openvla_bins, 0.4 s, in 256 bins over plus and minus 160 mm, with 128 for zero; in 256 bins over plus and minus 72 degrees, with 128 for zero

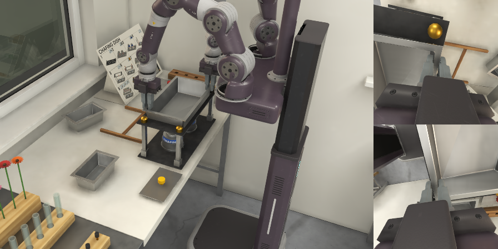R 102 -164 1815, -3 83 55, -92 -24 30, 13. L -156 -77 1666, -4 83 55, -92 -24 30, 13. Base. Camera 1861, 4 -83 -55

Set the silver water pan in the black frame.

129 133 133 128 128 128 19 130 133 133 128 128 128 19 128 128 128
